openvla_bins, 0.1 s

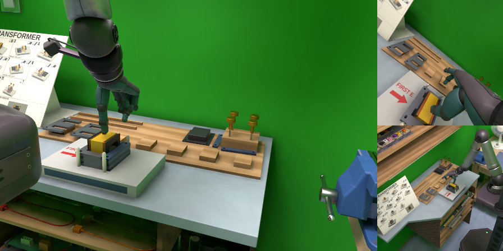R -178 -6 710, -12 92 37, 21 -34 92, 86, tips 15 13 125, 24 130 110, 4 98 125, -10 40 66, -21 39 60. Base. Camera 361, 6 -94 -34

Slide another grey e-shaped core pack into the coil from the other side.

115 122 143 126 131 124 228 128 128 128 128 128 128 128 128 128 128 128 128 128 128 128 128 128 128
